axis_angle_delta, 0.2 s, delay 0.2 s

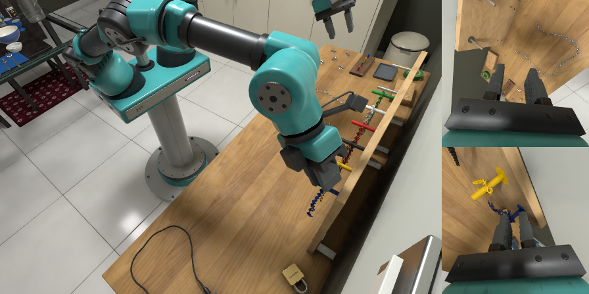R 919 -145 1071, 55 6 -84, 83 -20 53, 16. L 697 281 1097, 50 5 -86, -78 -40 -48, 36. Camera 988 -419 1472, -50 39 -78, 69 72 -9

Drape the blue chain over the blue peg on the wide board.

right position: -1.2 -0.2 0.5; gripper: 5.6
left position: 0.0 0.0 0.0; rotation: -0.48 0.84 -0.24 0.1
